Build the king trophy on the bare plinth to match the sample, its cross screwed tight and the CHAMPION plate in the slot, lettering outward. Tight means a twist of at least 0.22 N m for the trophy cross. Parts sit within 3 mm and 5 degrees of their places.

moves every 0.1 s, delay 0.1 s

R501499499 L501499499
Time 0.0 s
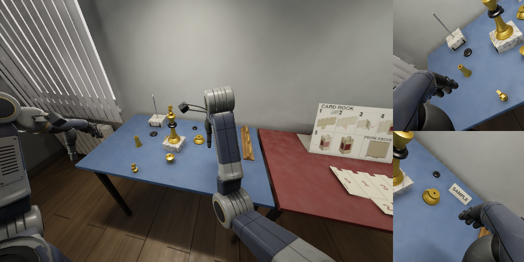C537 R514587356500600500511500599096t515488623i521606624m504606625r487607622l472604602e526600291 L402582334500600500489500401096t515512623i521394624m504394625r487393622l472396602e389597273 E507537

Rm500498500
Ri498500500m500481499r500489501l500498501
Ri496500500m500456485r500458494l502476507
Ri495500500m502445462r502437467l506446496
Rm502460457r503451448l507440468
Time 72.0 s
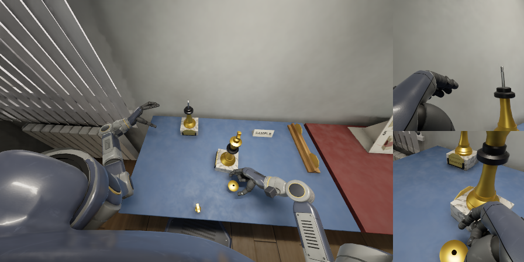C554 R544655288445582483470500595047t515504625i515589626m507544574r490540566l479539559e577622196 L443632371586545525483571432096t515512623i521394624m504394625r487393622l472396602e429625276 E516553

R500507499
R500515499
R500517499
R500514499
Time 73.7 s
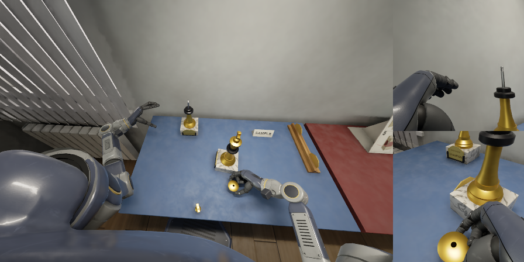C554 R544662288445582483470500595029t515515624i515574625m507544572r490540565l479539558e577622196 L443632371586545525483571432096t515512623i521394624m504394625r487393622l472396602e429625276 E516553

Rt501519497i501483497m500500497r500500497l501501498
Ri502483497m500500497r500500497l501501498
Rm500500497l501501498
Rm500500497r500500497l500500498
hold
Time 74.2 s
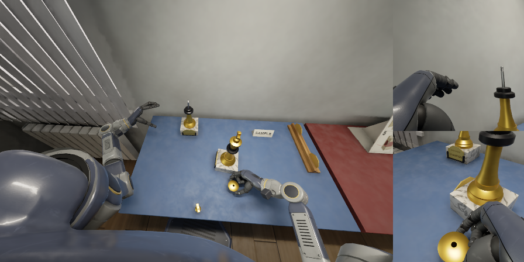C554 R544662288445582483470500595028t515516624i515575625m507544568r490540561l479541554e577622196 L443632371586545525483571432096t515512623i521394624m504394625r487393622l472396602e429625276 E516553

R500498499i502482496m500500497r500501497l500500498
R500490499500501500500
R499480499500503500500
R492471502500508500500m500501498r500501498l500501499
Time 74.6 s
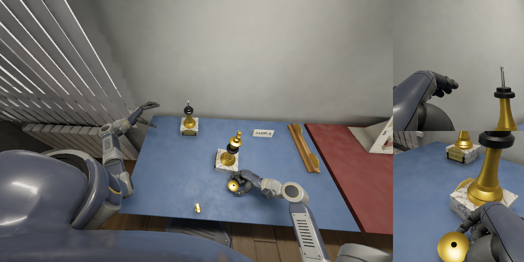C554 R544659288445582483471500596028t515516624i515574625m507544564r490541558l479541552e577622195 L443632371586545525483571432096t515512623i521394624m504394625r487393622l472396602e429625276 E516553

R482467506500512500500
R470470512500514500500
R460474516500514500500r499501499
R457475518501514500500
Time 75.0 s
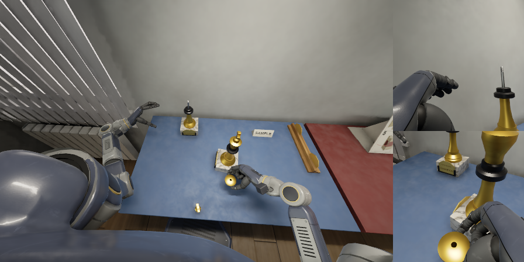C554 R534647293443582493489501599028t515516624i515574625m507545563r490542556l478542551e574623196 L443632371586545525483571432096t515512623i521394624m504394625r487393622l472396602e429625276 E516554

R457475518501515501500
R458475519500516501500
R459475520500516500500
R462474523500516500500
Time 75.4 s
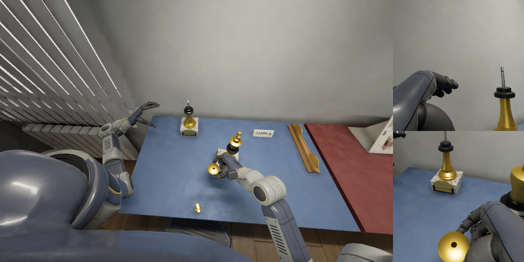C554 R512634303443582508515500599028t515516624i515574625m507545563r489542556l478542551e567630209 L443632371586545525483571432096t515512623i521394624m504394625r487393622l472396602e429625276 E516554

R466473527500516500500
R471472532500517500500
R475472534500518500500
R480472537501517500500e451492545
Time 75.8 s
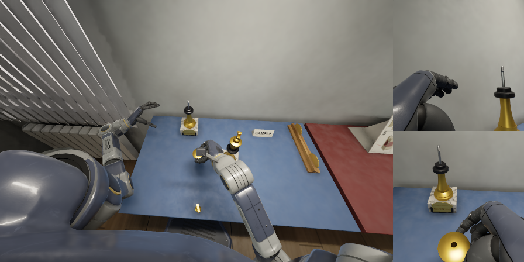C554 R499622317447582522539501592028t515516624i515574625m507545563r489542556l478542551e549632232 L443632371586545525483571432096t515512623i521394624m504394625r487393622l472396602e429625276 E516553

R485472540501517500500
R491473541500516500500
R496473543500516500500
R500474544501515500500
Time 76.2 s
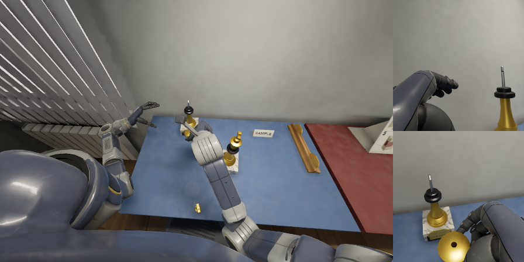C554 R494610337454582535561501579028t515516624i515574625m507545563r489542556l478542551e529624249 L444632371586545525483571432096t515512623i521394624m504394625r487393622l472396602e430626276 E516554

R503475545501515500500
R504475545500515500500
R503476544501514500500
R500480543501513500500
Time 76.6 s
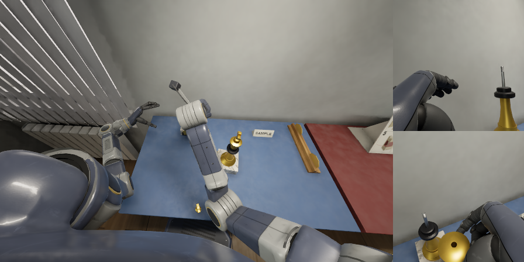C554 R495601355462582543576501565028t515516624i515574625m507545563r489542556l478542551e518611265 L444632371586545525483571432096t515512623i521394624m504394625r487393622l472396602e430626275 E516554

R497486541501511500500
R493494536501507500500
R490501530501503500500
R490504523
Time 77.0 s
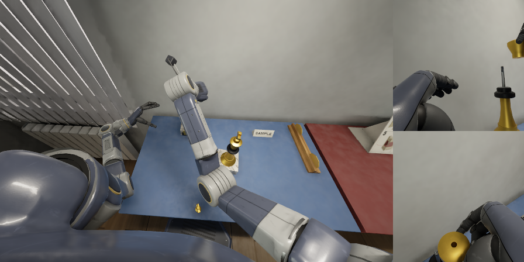C554 R493596373469582548584500554028t515516624i515574625m507545563r489542556l478542551e514598275 L444632371586545525483571432096t515512623i521394624m504394625r487393622l472396602e430626275 E516553

R492505516
R495504507500500501500
hold
hold
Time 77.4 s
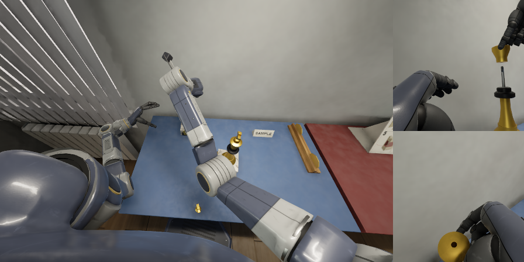C554 R489598379469582548584500554028t515516624i515574625m507545563r489542556l478542551e514594278 L444632371586545525483571432096t515512623i521394624m504394625r487393622l472396602e430626275 E516553

hold
hold
R501499499
R501501499
R502506498501500501500
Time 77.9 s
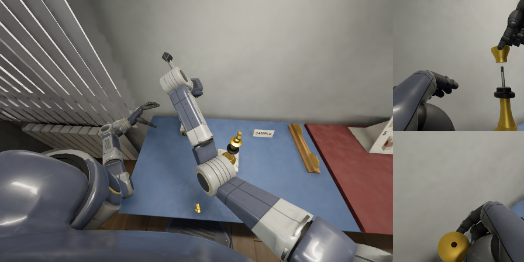C554 R489599379469582548584500554028t515516624i515574625m507545563r489542556l478542551e514594278 L444632371586545525483571432096t515512623i521394624m504394625r487393622l472396602e430626275 E516553

R502509498
R501508498500500501500
R501511498
R501517499
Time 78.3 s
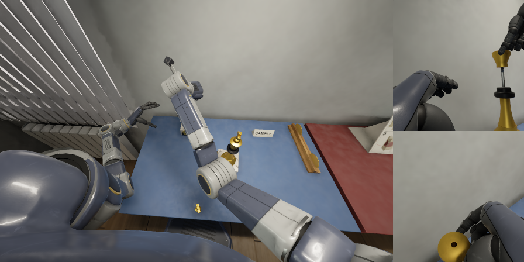C554 R489604379468581548584501554028t515516624i515574625m507545563r489542556l478542551e515597276 L444632371586545525483571432096t515512623i521394624m504394625r487393622l472396602e430626275 E516553

R501521499
R501523498
R501520498
R501514498
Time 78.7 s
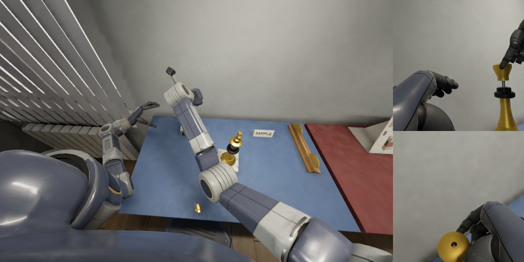C554 R489613379468581548584501554028t515516624i515574625m507545563r489542556l478542551e517601274 L444632371586545525483571432096t515512623i521394624m504394625r487393622l472396602e430626275 E516553

R501508499t501509499i501491499
Rt501500500i500499500
R501500498t500498500i500501500
Rt500497500i500503500
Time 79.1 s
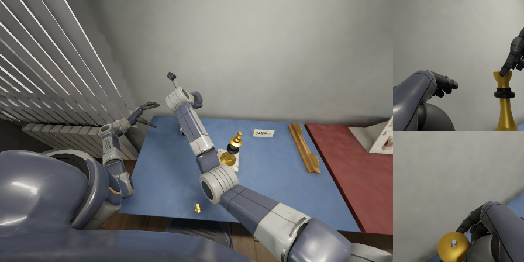C554 R490615379468581549584501554032t515514624i514576625m507545563r489542556l478542551e517602274 L444632371586545525483571432096t515512623i521394624m504394625r487393622l472396602e430626275 E516553

Rt500497500i500503500
hold
Rt500501500i500502500m500499504r500500503l500499502
Rm500498507r500499504l501497503
Rm500499508r501497504l501498505 Li501500500r500508501l500501501
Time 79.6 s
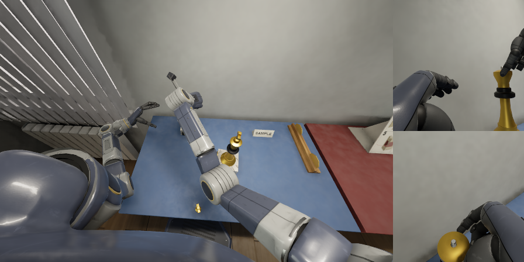C554 R490615379468581548584501554033t515513624i514579625m507543568r490541559l478539554e517602274 L444632371586545525483571432096t515512623i521394624m504394625r487393622l472396602e430626275 E516553

Rm500500506r500499505l500499503 Li502500500m501500500r500538496l502520507
Rm500501504r500500504l500500502 Li502500500m502500500r502563471l505552498
Rr500501503l500500502 Lr502552450l507562471
Rm500500502r500500502 Lr502525452l505539452
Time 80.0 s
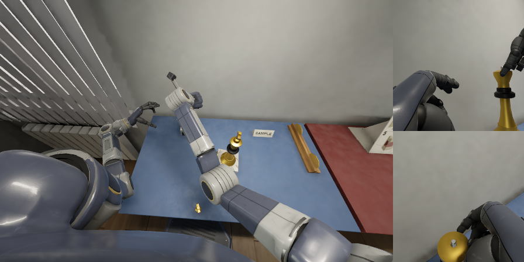C554 R490615379468581548584501554033t515513624i514579625m507544573r490541564l478539557e517602274 L444632371586545525483571432096t515512623i523394624m506394625r489459582l478458588e430626275 E516553

Rr500500502l501500502 Lr501504474l502512464
Rl501500502 Ll500499484
Rr500500501
Lr500500499l500499497
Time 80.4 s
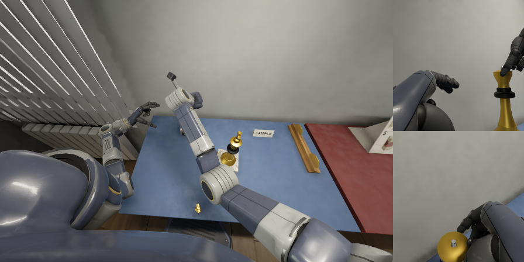C554 R490615379468581548584501554033t515513624i514579625m507543574r490541566l479539559e517602274 L444632371586545525483571432096t515512623i523394624m506394625r490460567l478461561e430626275 E516553

Ll500500498e505500505
Le511501508
Le512501509
Le512500510
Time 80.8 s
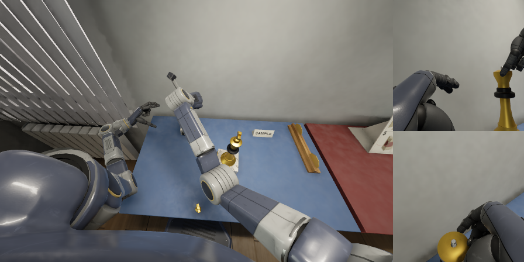C554 R490615379468581548584501554033t515513624i514579625m507543574r490540566l479539560e517602274 L444632371586545525483571432096t515512623i523394624m506394625r490460566l478461560e434626277 E516554

Le511499510
Le511499510
Le511499510
Le510498511
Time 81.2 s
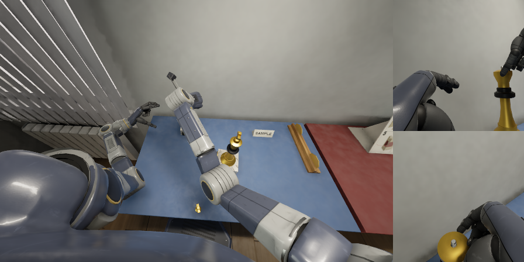C554 R490615379468581548584501554033t515513624i514579625m507543574r490540566l479539560e517602274 L444633371586545525483571432096t515512623i523394624m506394625r490460566l478461560e439626281 E516553

Le510497511
Le510497511
R501499498t500497500i501504500 L501499498t500497501i500506501m500503500e510497510
R505496492t500496500i501505500 L503500489499501503500t500489501i500515501m500512500e509501501
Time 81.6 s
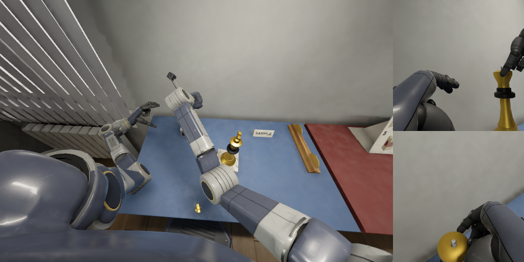C554 R490615379468581549584501554034t515513624i515580625m507543574r490540566l479539560e517602274 L444633371586545525483571432096t515512623i523396625m506394625r490460566l478461560e444625285 E516554

R510493484 L506500478498503506500t500488501i501514501m500512500
R515486477 L510501465498505509500t500488500i501511500m500512500
R519480473501499500500 L513502455497507511500t500489500i500511500m500512500
R523476472503494500500 L515503450496507512500t500487500i500511500m500512500
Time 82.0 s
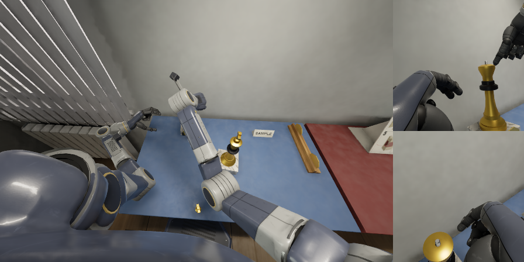C554 R496610370467581549584501554039t515509624i515584625m507543574r490540566l479539560e519608269 L447634356581556518469566431069t515496624i524414626m506411625r490460566l478461560e448629276 E516553

R527474473505489500500 L515503448496508513500t500487500i500511500m500512500
R529476476506486500500 L516504448496508513500t500489500i500512500m500512500
R528479480507484500500 L517504449497508513500t500490500i500506500m500512500
R527482484508483500500 L520504449498509513500t500491500i500506500m500505500
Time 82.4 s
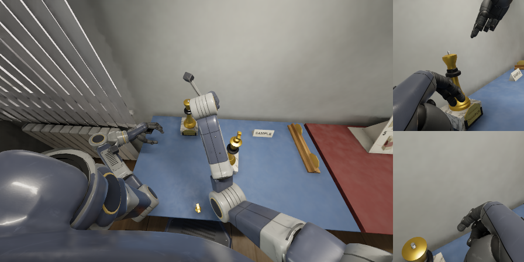C554 R507599360457576548571495570039t515509624i515584625m507543574r490540566l479539560e527617263 L453637334569573506449553432039t515481624i524428626m506427625r490460566l478461560e453632261 E516553

R525486486508483500500 L522504450498510514500t500497500m500505500
R524492489508483501500 L525504451499510514500t500497500
R523499493507483502500 L528504452500510514500t500496499i500504499m500504499r500499499
R522506498507483502500 L531504453501510514500t500498500i500501500m501500500r500499500
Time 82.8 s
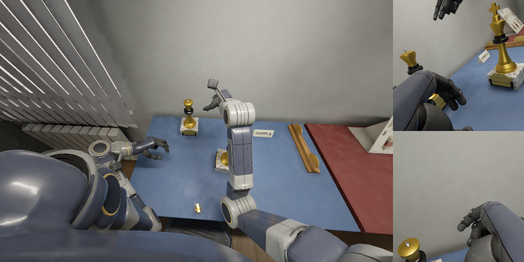C554 R518596356443570543548486587039t515509624i515584625m507543574r490540566l479539560e536623259 L465639309548587495428537442028t515475624i524433625m506432625r490460566l478461560e458632243 E516553

R520512502507482503500 L532505454502510514500i500499500
R518519505507483503500 L534505456503511514500
R517525509507483504500 L537505458504511514500i500499500
R516528511507483505500 L538505459504511514500
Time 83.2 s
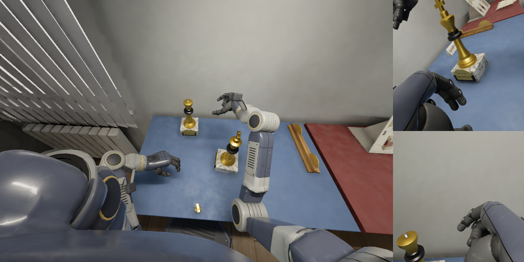C554 R524604359431563534528479594039t515509624i515584625m507543574r490540566l479539560e544626256 L478642293530595493414523454029t515475624i524431625m507431625r490459566l478461560e460623218 E516553

R516529512507483505500 L538505460505511514500
R516530512506483504500e508495513 L538505460505511513500
R516529513506483504500 L537505461505511513500
R514529513507483504500 L531510464505509511500
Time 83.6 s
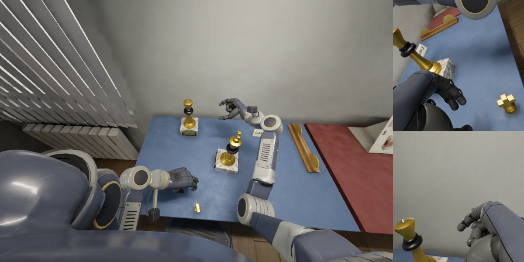C554 R531617364419556520504472596039t515509624i515584625m507543574r490540566l479539560e549624261 L494645276507600497405506471029t515475624i524431625m507431625r490459566l478461560e450608199 E516553

R514529513507483504500 L525516469504507507500
R513524511506486503500 L518518477502504504500
R510518508505489502500 L510516485
R505510503503494501500 L503510491
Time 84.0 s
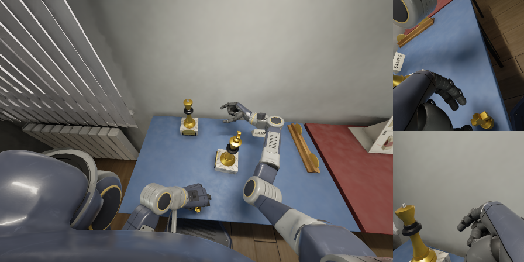C554 R536627369413550506485463592039t515509624i515584625m507543574r490540566l479539560e555617272 L502652265499600500403500477029t515475624i524431625m507431625r490459566l478461560e443600193 E516553

hold
hold
R499500499
L500500500
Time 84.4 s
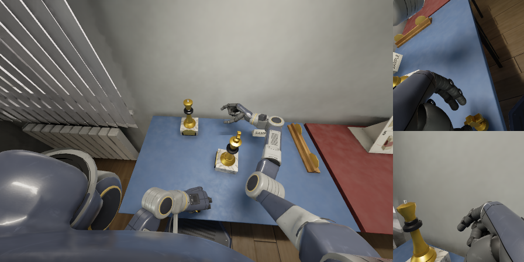C554 R537628369413549506484462591039t515509624i515584625m507543574r490540566l479539560e556617273 L502653265500600500403500477029t515475624i524431625m507431625r490459566l478461560e443599193 E516554

L500501500
L500506500
L500511500
L500514500
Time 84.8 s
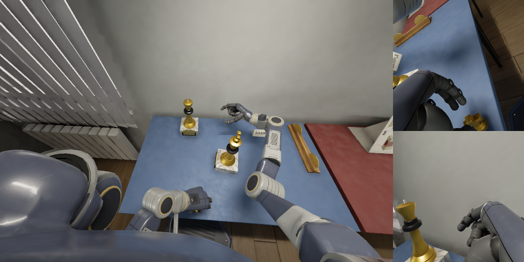C554 R537628369413550506484462591039t515509624i515584625m507543574r490540566l479539560e556617273 L502656265500600500403500477029t515475624i524431625m507431625r490459566l478461560e443600193 E516553

L499515499
L499514499
L500512499
L500507499500500500500
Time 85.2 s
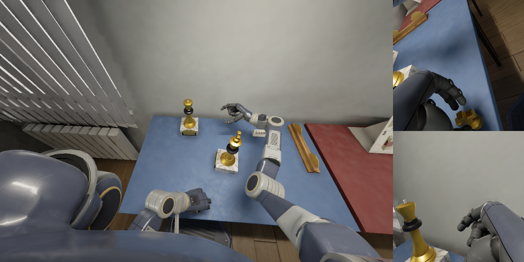C554 R537628369413550506484462591039t515509624i515584625m507543574r490540566l479539560e556617273 L502662265500600500403500477029t515475624i524431625m507431625r490459566l478461560e442601194 E516553

hold
hold
Lt500496500i500504500m500504500
Lt500495500i500505500m500505500
Lt500495500i500506500m500505500
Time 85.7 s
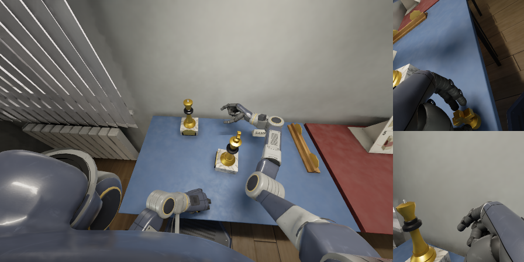C554 R537628369413550506484462591039t515509624i515584625m507543574r490540566l479539560e556617273 L502662265500600500403500477023t515472625i524434626m507434625r490459566l478461560e442601194 E516553

Lt500495500i500506500m500505500
Lt500496500i500506500m500505500
Lt500495500i500506500m500506500
Lt500495500i500506500m500506500
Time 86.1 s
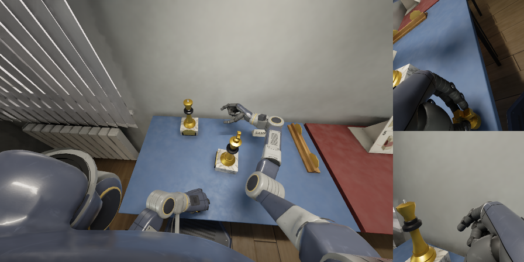C554 R537628369413550506484462591039t515509624i515584625m507543574r490540566l479539560e556617273 L502662265500600500403500477012t515467625i524441626m507440626r490459566l478461560e442601194 E516553

Lt500501500i500506500m500506500
Lt500498499i499502499m499501499
Lt500491497i499503498m499502498r500500499
Lt501484496i499504498m499503498r500500497l501500497
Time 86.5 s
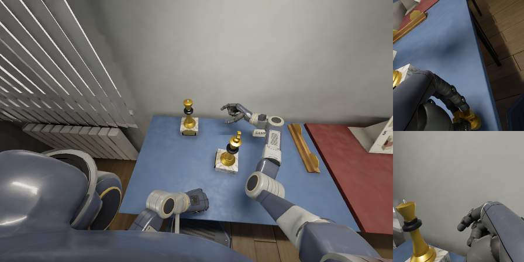C554 R537628369413550506484462591039t515509624i515584625m507543574r490540566l479539560e556617273 L502662265500600500403500477008t515467624i524444625m506443625r490459566l478461559e442601194 E516553

Lt502482494i499507497m500506497
Lt502484495i498508497m500507497r500500497
Lt502486495r500500497l501499497
hold
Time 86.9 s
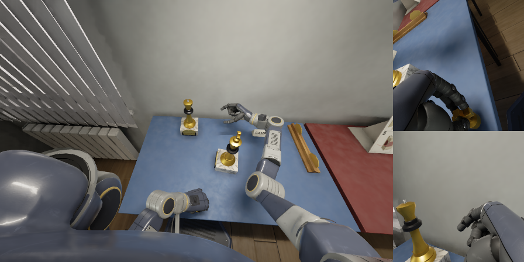C554 R537628369413550506484462591039t515509624i515584625m507543574r490540566l479539560e556617273 L502662265500600500403500477007t515465624i524443625m507443625r490460562l479461556e442601194 E516553

Lr500500497l501499498
Lr500500497l500500498
hold
Lr500499497l500500498
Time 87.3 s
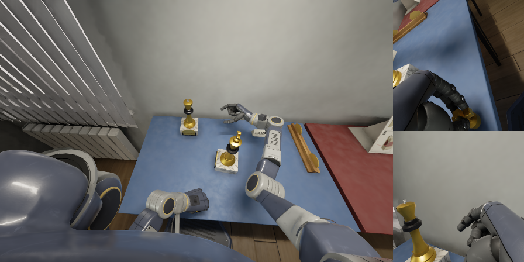C554 R537628369413550506484462591039t515509624i515584625m507543574r490540566l479539560e556617273 L502662265500600500403500477007t515465624i524444625m507443625r490460559l479460553e442601194 E516553

hold
L499500500
Lr499499499l500499499
hold
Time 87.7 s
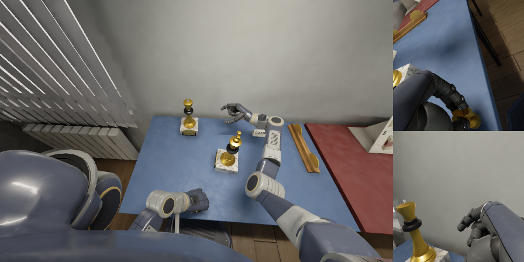C554 R537628369413550506484462591039t515509624i515584625m507543574r490540566l479539560e556617273 L502662265500600500403500477007t515465624i524444625m507443625r490459557l479460552e442601194 E516553

hold
L499490502500499500500
L499479506500496500500e509499497
L497472518500490500500e518503499
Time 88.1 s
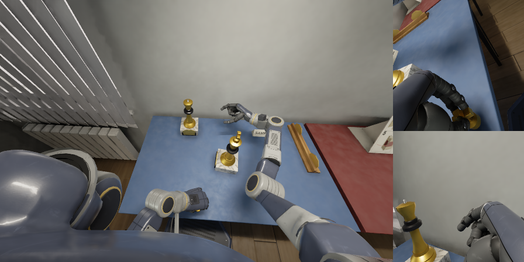C554 R537628369413550506484462591039t515509624i515584625m507543574r490540566l479539560e556617273 L502656267500600500404500473007t515465624i524443625m507443625r490458556l478459551e444601194 E516554

L495471530500484500500e525512507
L493478542500481500500e530524518
L492487550500480500500e528533530
L491490553500480500500e514539541
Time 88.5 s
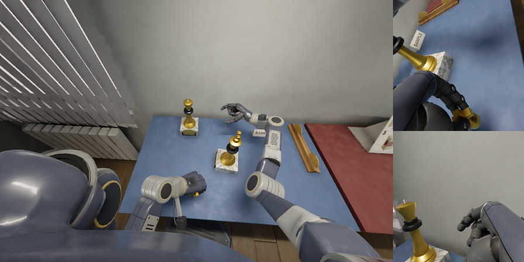C554 R537628369413550506484462591039t515509624i515584625m507543574r490540566l479539560e556617273 L499649284500600500414500449007t515465624i524443625m507443625r490458556l478459551e455611201 E516554

L491490553500480500500e508539547
L491488552501478500500e506534551
L492485551501477500500e501530555
L493481549500477500500
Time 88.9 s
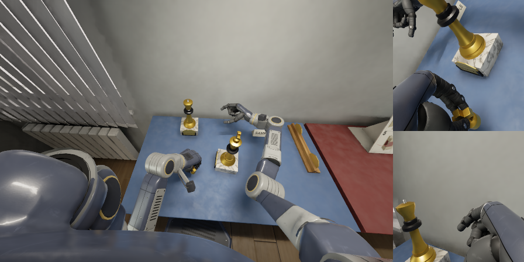C554 R537628369413550506484462591039t515509624i515584625m507543574r490540566l479539560e556617273 L495643308500600500435500424007t515465624i524443625m507443625r490458556l478459551e457626224 E516554

L493478547500476500500
L494477545501476500500
L495475542501476500500
L495473538501476499500
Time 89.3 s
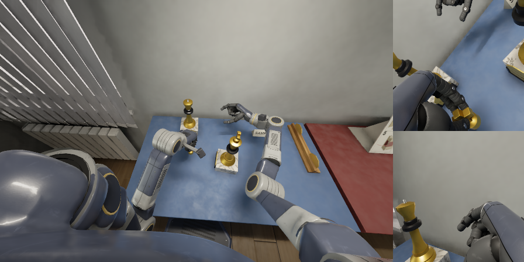C554 R537628369413550506484462591039t515509624i515584625m507543574r490540566l479539560e556617273 L492632330499600500471500404007t515465624i524443625m507443625r490458556l478459551e448632257 E516554

L496472534501476499500
L497471530500476500500
L498471525500477500500
L499478516501483500500
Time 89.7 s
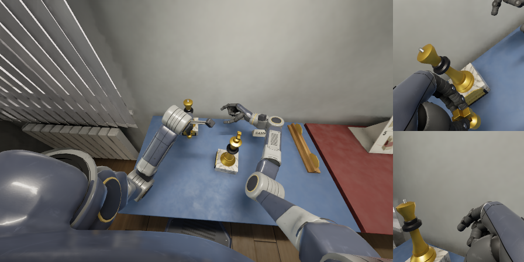C554 R537628369413550506484462591039t515509624i515584625m507543574r490540566l479539560e556617272 L491621342500600500502500400007t515465624i524443625m507443625r490458556l478459551e446626285 E516553

L499487508501490500500
L499490505500493500500
L499490504500494500500e512496508
L500490505501494500500e520499502
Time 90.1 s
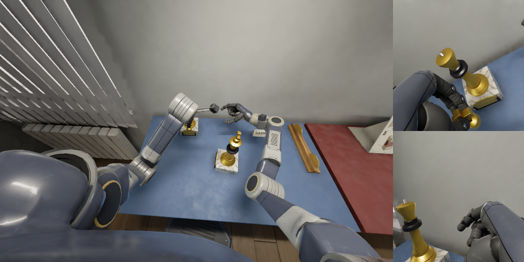C554 R537628369413550506484462591039t515509624i515584625m507543574r490540566l479539560e556617273 L490616346500600500516500401007t515465624i524443625m507443625r490458556l478459551e450622292 E516554

L502488507502494499500e534502495
L500489505501494499500e547504486
L497489505499489501500e555499485
L496481508499482501500e561487493
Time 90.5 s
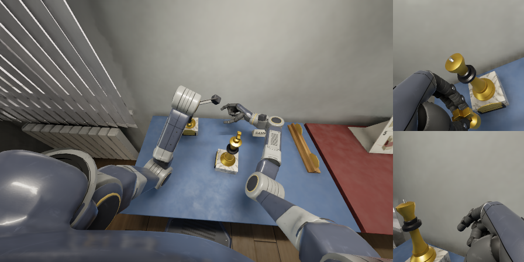C554 R537628369413550506484462591039t515509624i515584625m507543574r490540566l479539560e556617273 L490610349500600500531500405007t515465624i524443625m507443625r490458556l478459551e469623287 E516553

L498474512500479501500e560477501
L499472514500477501500e552470506
L498473517500476501500e540468512
L497476521501476500500e529468516
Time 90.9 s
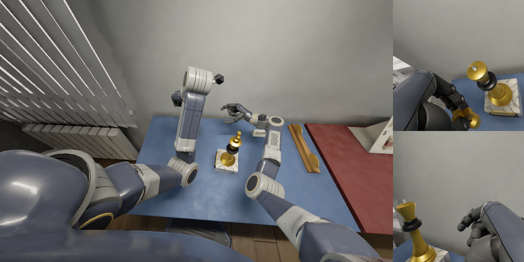C554 R537628369413550506484462591039t515509624i515584625m507543574r490540566l479539560e556617273 L489601355500600499558499419007t515465624i524443625m507443625r490458556l478459551e491611290 E516553

L497482525501476500500e523468517
L497489530501476501500e521467515
L497496532501478501500e518467514
L498502533501480500500e515467513
